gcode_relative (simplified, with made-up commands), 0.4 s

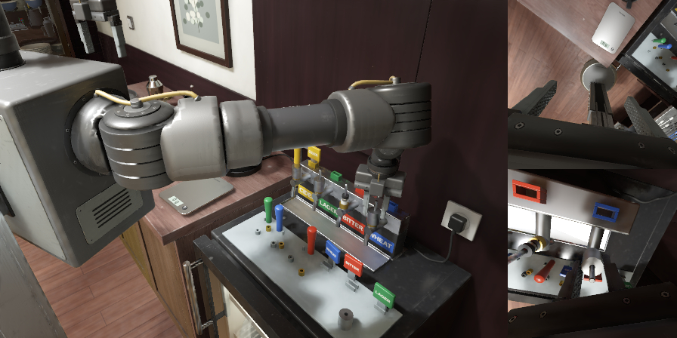R 548 -496 171, 0 0 -100, 6 -100 0, 32. L 383 186 560, 0 0 -100, 0 -100 0, 110. Base. Camera -229 -616 766, 72 45 -53, 50 -86 -4

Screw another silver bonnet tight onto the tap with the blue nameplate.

T1 G91 G1 X-0.1 Y0.3 Z-0.2 A0.5 B0.0 C-41.8 S28.2
